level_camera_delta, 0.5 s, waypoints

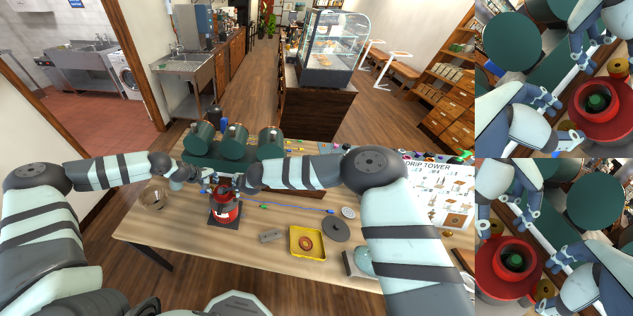R -13 564 381, -21 98 -1, -3 0 100, 41, tips 2 9 104, 20 63 106, 6 63 106, -8 34 56. L -108 564 402, 18 98 -9, -39 -1 -92, 40, tips 23 -10 105, 20 -63 105, 5 -62 105, -8 -34 55. Base. Head 10 45. Camera 1564, 0 71 71, 100 0 0

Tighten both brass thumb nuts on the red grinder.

R501501463501501500481t510508501i500498499m500500500r500500500 L483499466500500500493t489494499i500500500m500500500r500500500 B501501502 E502499
